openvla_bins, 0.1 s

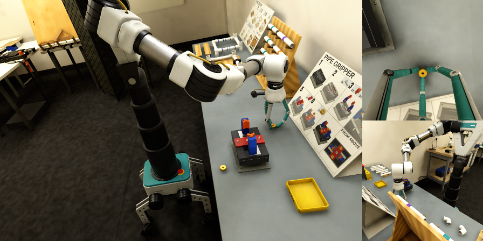R 411 22 1059, 19 78 59, 65 -55 52, 22, tips 0 -16 200, 15 9 200, -15 9 200. Base. Camera 740, -19 -78 -59

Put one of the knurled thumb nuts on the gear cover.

128 128 128 128 128 128 10 128 131 127 125 126 127 128 128 128 128 128 128
